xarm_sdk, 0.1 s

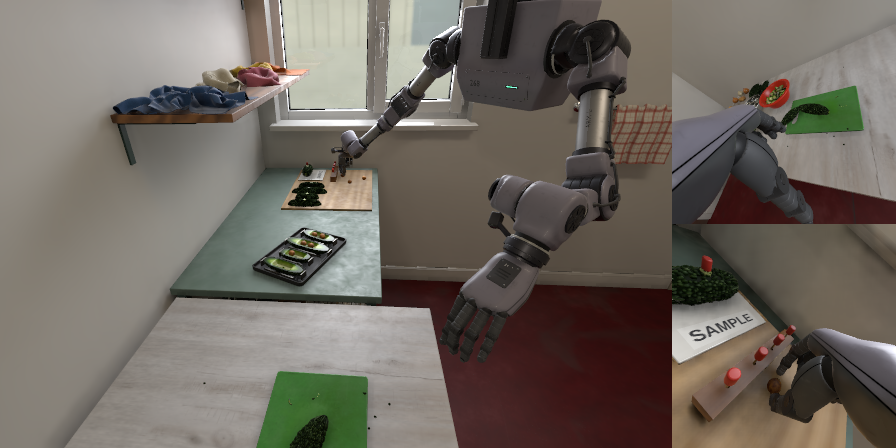R 84 -820 36, 0 0 -100, -36 -93 0, 15, tips 15 26 124, 22 67 125, 5 43 74, -11 40 66, -27 38 59. L 592 425 239, 0 0 -100, -100 0 0, 96, tips 15 12 123, 26 -105 124, 5 -106 125, -16 -106 122, -40 -102 103. Base. Camera 1002 683 674, -44 -76 -47, -86 51 -3
right.set_servo_cartesian([84.4, -819.6, 35.7, -179.9, 0.1, -21.0])
right.set_gripper_position(129)
right.move_thumb(15.4, 25.8, 123.6)
right.move_index(22.3, 67.3, 125.0)
right.move_middle(5.0, 43.4, 73.9)
right.move_ring(-11.3, 40.0, 65.5)
right.move_little(-27.1, 37.6, 58.8)
left.set_servo_cartesian([592.3, 424.8, 239.2, -180.0, 0.1, -90.0])
left.set_gripper_position(850)
left.move_thumb(15.0, 12.0, 123.1)
left.move_index(25.9, -105.4, 124.4)
left.move_middle(5.0, -106.2, 125.3)
left.move_ring(-16.1, -106.3, 121.7)
left.move_little(-39.7, -102.0, 103.2)
base.move(0.0, 0.0, 0.0)

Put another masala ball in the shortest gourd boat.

right.set_servo_cartesian([84.3, -819.7, 28.7, -180.1, 0.1, -21.0])
right.set_gripper_position(159)
right.move_thumb(15.0, 23.5, 124.6)
right.move_index(22.3, 69.8, 125.9)
right.move_middle(5.0, 43.4, 74.9)
right.move_ring(-11.3, 40.0, 66.5)
right.move_little(-27.1, 37.6, 59.9)
left.set_servo_cartesian([592.2, 424.6, 239.1, -180.0, 0.0, -90.0])
